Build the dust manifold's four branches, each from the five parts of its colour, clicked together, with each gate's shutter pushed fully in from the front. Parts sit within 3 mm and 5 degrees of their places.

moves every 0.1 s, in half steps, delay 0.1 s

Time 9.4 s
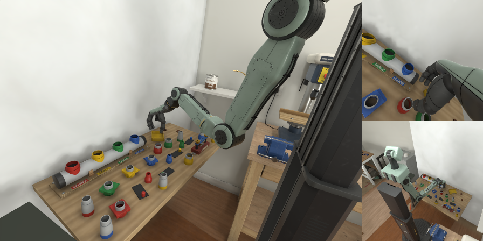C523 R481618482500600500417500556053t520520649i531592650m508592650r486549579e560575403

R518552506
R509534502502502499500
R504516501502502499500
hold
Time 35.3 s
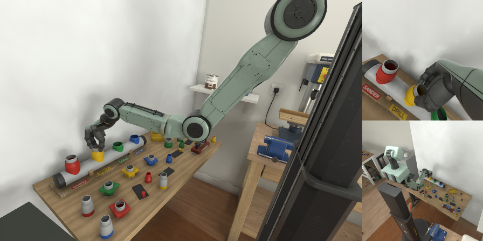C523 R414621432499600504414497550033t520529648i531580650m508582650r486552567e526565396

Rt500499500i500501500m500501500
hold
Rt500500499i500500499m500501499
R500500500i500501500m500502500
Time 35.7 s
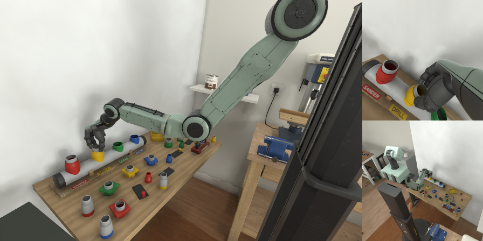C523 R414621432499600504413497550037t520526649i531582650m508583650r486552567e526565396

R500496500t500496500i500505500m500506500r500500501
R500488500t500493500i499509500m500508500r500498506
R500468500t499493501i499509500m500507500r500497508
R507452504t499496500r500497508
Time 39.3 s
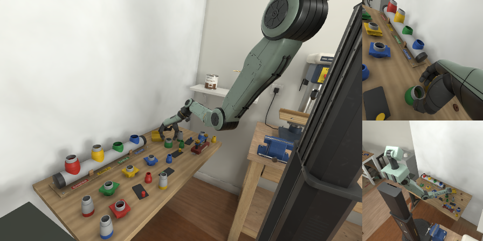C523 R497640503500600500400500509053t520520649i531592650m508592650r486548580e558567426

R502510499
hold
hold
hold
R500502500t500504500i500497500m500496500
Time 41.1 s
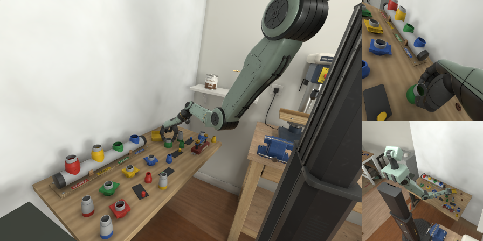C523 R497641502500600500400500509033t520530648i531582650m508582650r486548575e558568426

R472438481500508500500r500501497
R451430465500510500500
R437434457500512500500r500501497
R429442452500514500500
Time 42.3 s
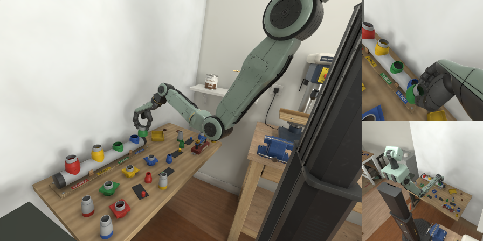C523 R455609474501600500407500537032t520530648i531582650m507581650r486551567e545570410

R416488442501514502500
R419496443501514502500
R428508449501510502500
R442520460500508500500
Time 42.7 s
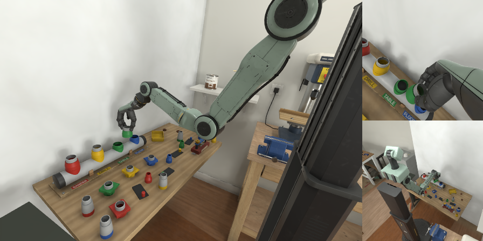C523 R437608462500600500411500546032t520530648i531582650m507581650r486551567e536568407

R462528475500506500500
R482530488501504502500
R497518497
hold
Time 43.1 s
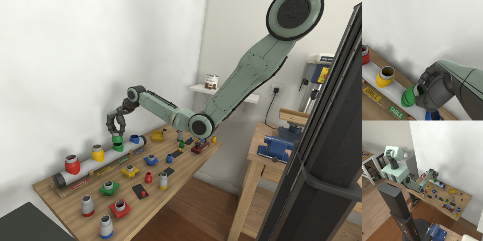C523 R430614457500600500413500550032t520530648i531582650m507581650r486551567e533567405

R500500500
hold
R500502500
R504506499507500502500
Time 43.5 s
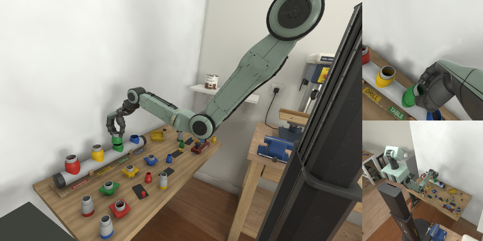C523 R430614457500600500413500550032t520530648i531582650m507581650r486551567e534567405

R506512498513500503500
R505514497511500501500
R501512498
R500512500
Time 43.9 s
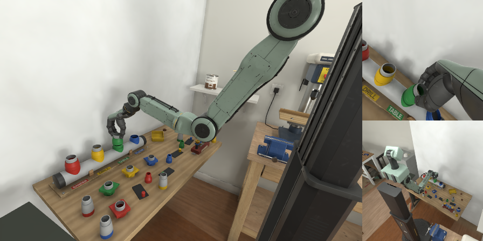C523 R431616457499600507413495550032t520530648i531582650m507581650r486551567e536569403

R499512502
R501510502
R502506499
hold
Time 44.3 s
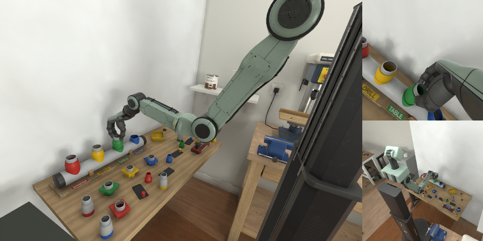C523 R430619457499600507413496550032t520530648i531582650m507581650r486551567e536569403

hold
R498500501
hold
R500502500
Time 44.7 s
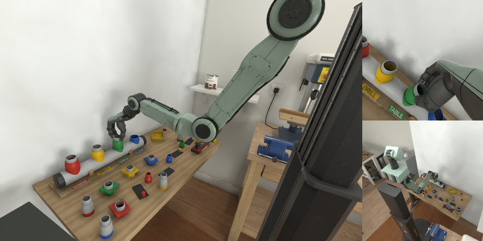C523 R430619457499600507413495550032t520530648i531582650m507581650r486551567e536569403

R502508499
R502516499
R502522499
R501526498
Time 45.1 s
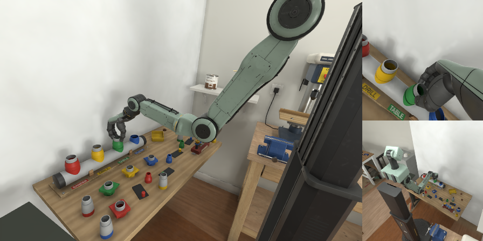C523 R430621457499600507413495550032t520530648i531582650m507581650r486551567e536569403

R503534497498500499500
R505544497497500497500
R505544497
R505540497
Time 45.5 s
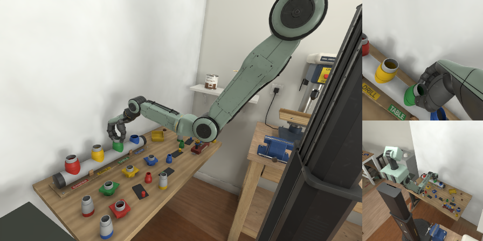C523 R430622457497600507414494550032t519530648i531582650m507581650r486551567e536569403

R503528497
R502516499
R502508499
R502500499500500500500
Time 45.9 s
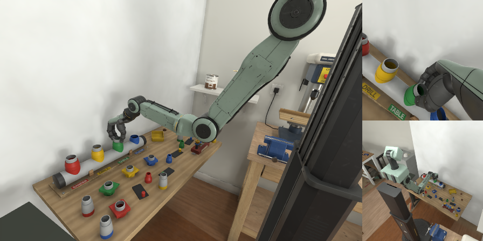C523 R430622457499600507414495550032t519530648i531582650m507581650r486551567e536569403

R500496500500500500500
R500494500
hold
hold
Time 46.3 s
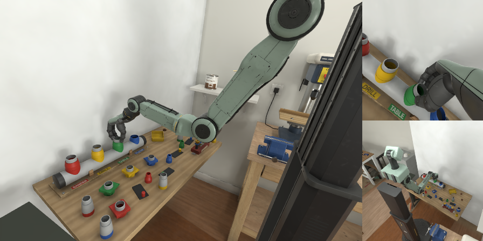C523 R430622457499600507414496550032t519530648i531582650m507581650r486551567e536569403

R500498500t502520495i499490498m500490496
R500500500t500501500i500500501m499500500
Rt500499500i500501500m500501500
R500502500m500501500
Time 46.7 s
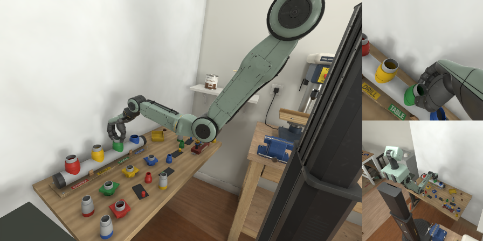C523 R430621457499600507414495550036t519528649i531584651m506582651r486551567e536569403

Rt500500499i500500499m500501500
Ri500501500m500502500
R502496499t500496500i500505500m500505500r500500501
R502488499t500492501i499510500m501508500r500498506
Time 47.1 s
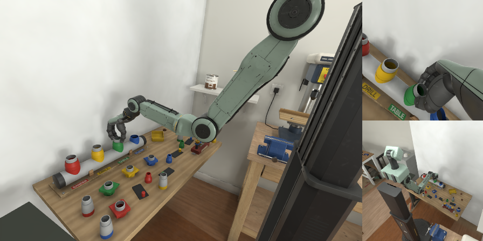C523 R430621457499600507414495550039t519527648i531586650m507584651r486551567e536569403

R500468500m501508500r500499506
R507450504t500496500i500504500m501505499r500499507
R535448524500502500500i500499500r500499506
R568458544r500499505
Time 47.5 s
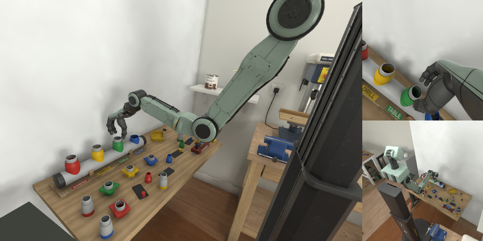C523 R434612459499600507414495551054t519520649i531593650m508592650r486549576e538569403

R585472556498502499500i500499500r500499503
R591484561498504499500
R591492561498504499500r500500501
R591498561
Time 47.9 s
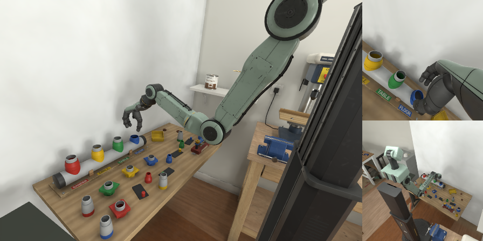C523 R453608471499600505415496553053t519520648i531592650m508592650r486548579e548572405

R589500561499504498500
R591502561
R590504559498504499500
R590506559498504499500
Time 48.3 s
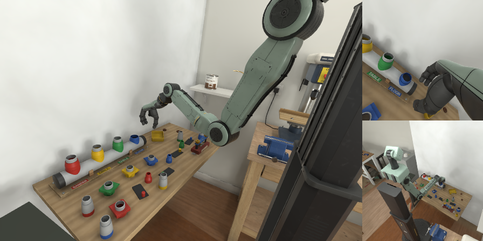C523 R473608485499600504416497555053t519520648i531592650m508592650r486549579e555574406

R588506559499504498500
R588508559499504498500
R590510559499504498500
R591510561499504498500
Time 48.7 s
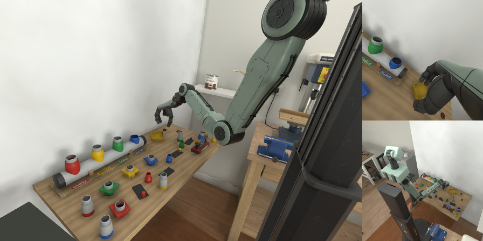C523 R493610498499600503418498557053t519520648i531592650m508592650r486549579e561574409

R589510561498504499500
R588510559498506499500
R590512559
R590514557500504500500
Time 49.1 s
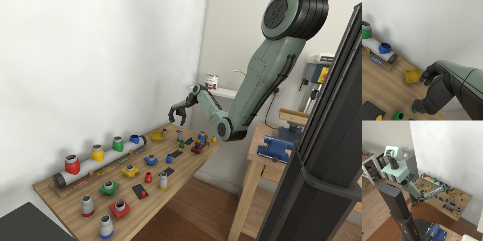C523 R513612511500600502420499560053t519520648i531592650m508592650r486549579e565573415

R588514559500504500500
R588516559499504498500
R588518559499504498500
R588522557499504498500
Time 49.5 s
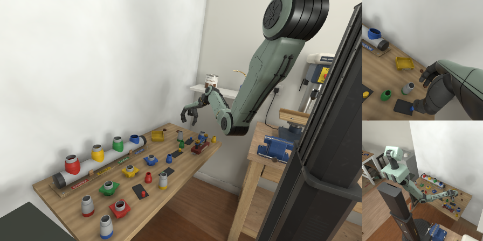C523 R533616524499600501421499562053t519520648i531592650m508592650r486549579e570570424

R588524557499504498500
R585526556
R575530550500504500500
R560534540
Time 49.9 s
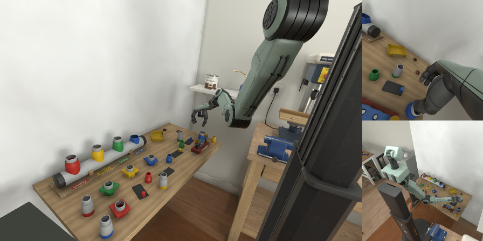C523 R552622536499600500423500564053t519520648i531592650m508592650r486549579e576564435

R540534527
R523528515501502498500
R509516504
hold
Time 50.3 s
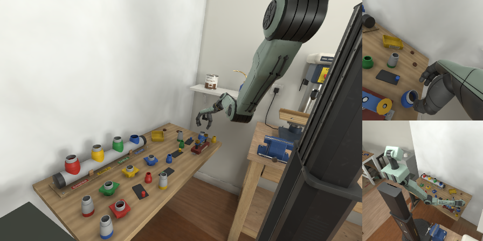C523 R558628540500600500424500565053t519520648i531592650m508592650r486549579e579562439

hold
hold
R498526501
R498552499
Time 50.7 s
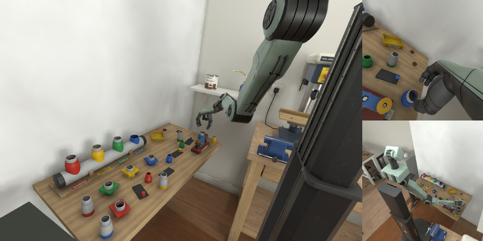C523 R558630540500600500424500565053t519520648i531592650m508592650r486549579e579562439

R499552498
R500540500
R500528500
R500520500
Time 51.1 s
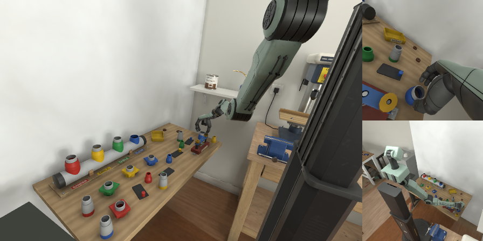C523 R558640540500600500424500565053t519520648i531592650m508592650r486549579e579560441

hold
R500502500
hold
hold
R499502498t500502500i500498500m500499500
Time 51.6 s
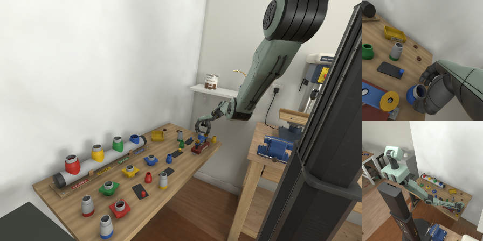C523 R558641540500600500424500565053t519520648i531592650m508592650r486549579e579560442

R500504500t500505500i500495500m500495500
R500504500i500495500
Rt500504500i500495500m500495500
Rt500503500i500495500m500495500
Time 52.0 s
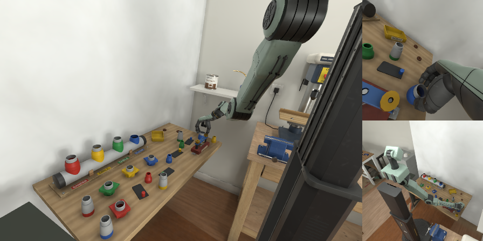C523 R558642540500600500424500565043t519524648i531587650m508587650r486549579e579560442

Rt500503500i500495500m500495500
Rt500504500i500495500m500495500
Rt500504500i500495500m500495500
Rt500499500i499500500m500495500
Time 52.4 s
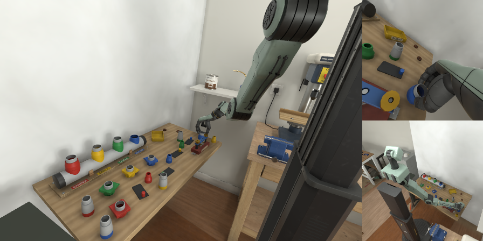C523 R558642540500600500424500565036t519526649i531581650m508582650r486549579e579560442

Rt501513497i499494498m500495498r500500499
Rt502529492i498487496m500489495r500500496
R499496498t503532491i499486496m500488495
R497474497t502527493i499488497r500500496
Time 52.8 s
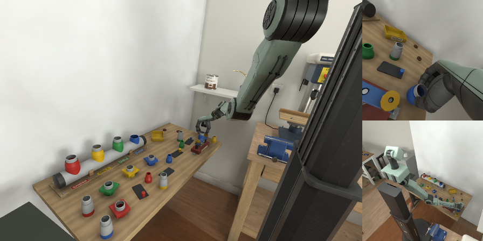C523 R558642540500600500424500565033t519529648i531580650m508581650r486549576e579560442

R488452495t503528492i498486496m500485494r500500497
R464442483500498500500t503530491i498485495m499484493r500500497
R437442467t504535488i497482494m499481492r500501497
R420446457498498501500t504537487i497481494m499480491r500501497
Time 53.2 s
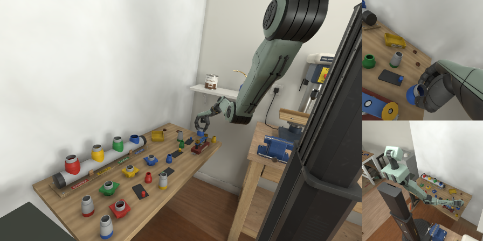C523 R550630536500600501423500564032t519529648i531580650m508581650r486549572e576565434

R413454453498498501500r500501497
R411460453500498500500t505537487r500501497
R411464453500498500500
R411468451498496501500
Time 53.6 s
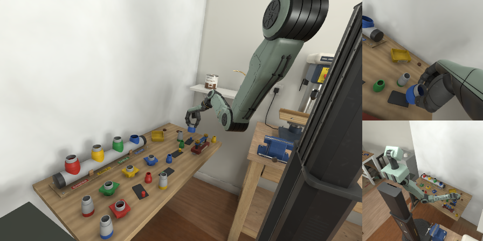C523 R531620526501600501423500563032t519530648i531580650m508581650r486550569e569569425

R408470450r500501499
R407472452
R409474452501498502500
R408476450501496502500
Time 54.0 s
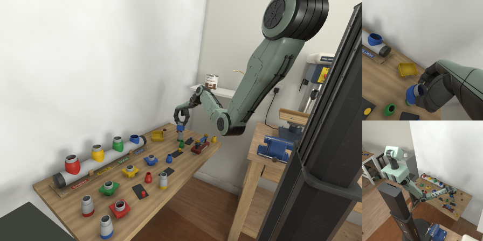C523 R510614515501600501421500562032t519530648i531580650m508581650r486551568e563571419

R408478450
R406480450498498501500
R406482450
R406484450501496502500
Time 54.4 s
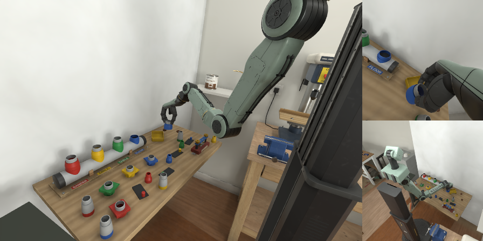C523 R490610504501600500420501561032t519530648i531580650m508581650r486551568e557571416

R406486450
R406488450
R406492450498498501500
R404498449
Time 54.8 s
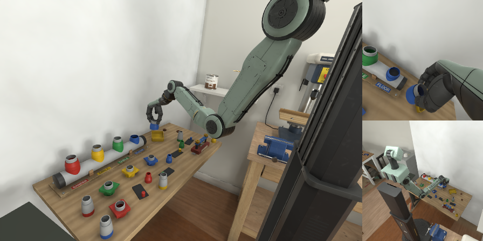C523 R469607493501600500419500559032t519530648i531580650m508581650r486551568e549570415

R406502450501498502500
R416510456501498502500
R430520463
R454526473501498502500
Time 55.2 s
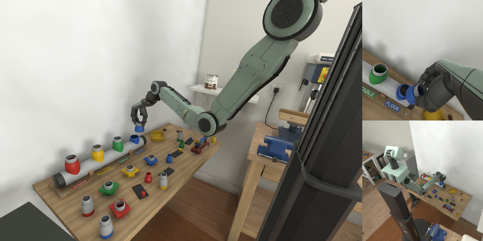C523 R450610483501600500419501558032t519530648i531580650m508581650r486551568e540567413

R476528486
R492518494
R500506500
hold
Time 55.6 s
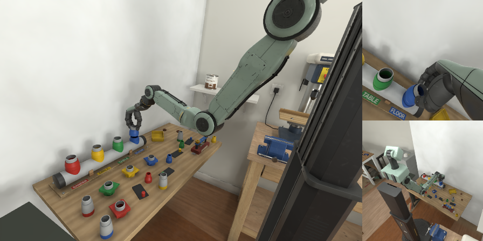C523 R446614481500600500418500558032t519530648i531580650m508581650r486551568e539567413

hold
R501504498510500497500
R501510496520500497500
R500514494514500498500
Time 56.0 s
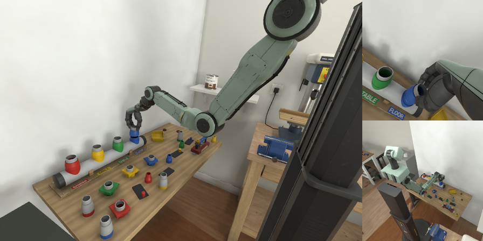C523 R447615481501600507418497557032t519530648i531580650m508581650r486551568e540569410

R499512498
R500512500502500499500
R501512502
R500510500
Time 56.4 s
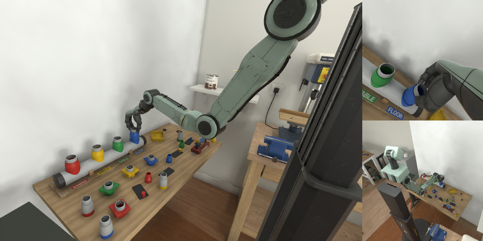C523 R447618481502599510418496557032t519530648i531580650m508581650r486551568e541569409

R500508500
hold
hold
hold
R500508500
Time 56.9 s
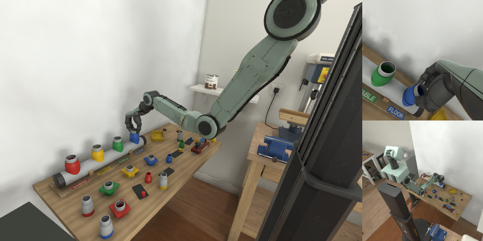C523 R447619481502599510418496557032t519530648i531580650m508581650r486551568e541569409

R500516500
R501522498
R503526497
R505534497498500499500
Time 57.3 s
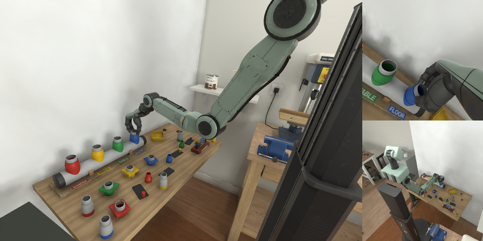C523 R446621481501599510418495557032t519530648i531580650m507581650r486551568e541569409

R505544497
R505544497497500495500t504537487m500482493
R505540497
R503528497
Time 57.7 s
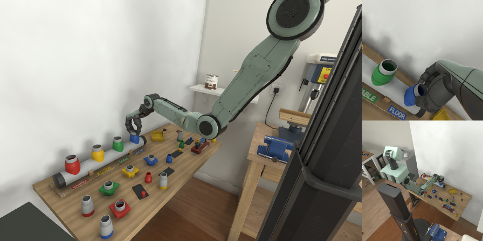C523 R446622481501599511418494557032t519530648i531580650m507581649r486551568e541569409

R502514499497500497500
R502506499
R502500499
R500498500500498500500
